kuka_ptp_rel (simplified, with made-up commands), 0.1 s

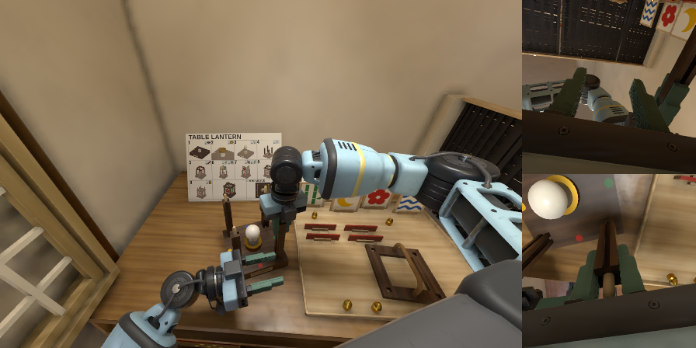R joints 94 42 -89 107 86 -89 64, 432 -188 1016, 0 0 -100, 1 -100 0, 21. L joints 29 12 -46 101 -82 46 112, 334 -131 1009, -7 -100 0, 100 -7 0, 52. Torso joints 512. Base. Camera 104 -26 1455, 78 -25 -57, -30 -95 0

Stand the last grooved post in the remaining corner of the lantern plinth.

R: PTP_REL {A1 0.00, A2 -0.03, A3 0.00, A4 -0.09, A5 0.01, A6 -0.02, A7 -0.06}
R: GRIP(44.4)
